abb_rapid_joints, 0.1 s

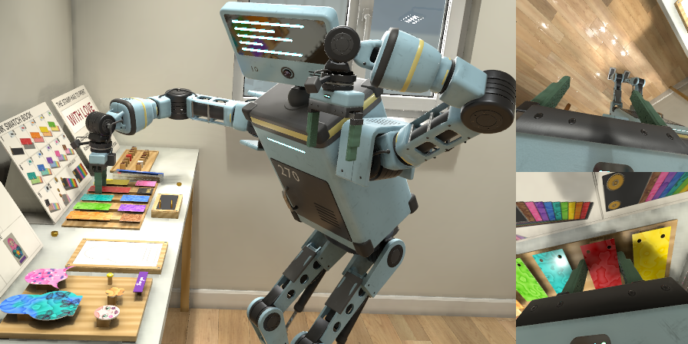R joints 129 67 -104 85 -87 81 48, 534 -488 823, 1 -1 -100, -51 -86 0, 53. L joints 33 121 37 117 -44 103 -136, 327 338 1135, 0 0 -100, 0 -100 0, 110. Torso joints 331. Base. Camera 1059 1113 1378, -56 -78 -28, -82 56 7
T_ROB_R: MoveAbsJ [128.6,67.4,-104.4,85.2,-87.4,81.1,47.7], vmax, fine, tool0;
T_ROB_R: g_MoveTo 53.3;
T_ROB_L: MoveAbsJ [32.7,121.4,37.1,117.3,-43.8,102.9,-136.5], vmax, fine, tool0;
T_ROB_L: g_MoveTo 110.0;
Set_torso [331.4];
Set_base [0.0,0.0,0.0];

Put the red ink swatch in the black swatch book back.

T_ROB_R: MoveAbsJ [129.1,67.5,-104.2,85.5,-87.3,81.8,47.6], vmax, fine, tool0;
T_ROB_R: g_MoveTo 49.1;
